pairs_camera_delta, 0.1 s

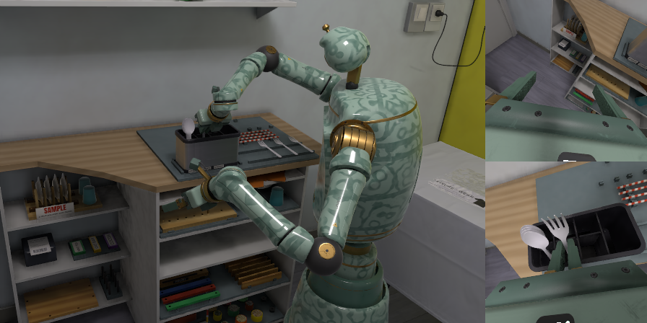R -134 -112 1706, -38 38 84, 88 -14 46, 8. L -171 110 1380, -68 26 69, 62 -30 73, 110. Base. Camera 782, 7 -91 -42

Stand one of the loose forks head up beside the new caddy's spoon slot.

R: position x=-2 y=+16 z=+9 rotation rx=-1.1 ry=+0.1 rz=-0.3 grip=+7 | L: position x=+0 y=+0 z=+0 | base forward=+0 left=+0 turn_left=+0.0
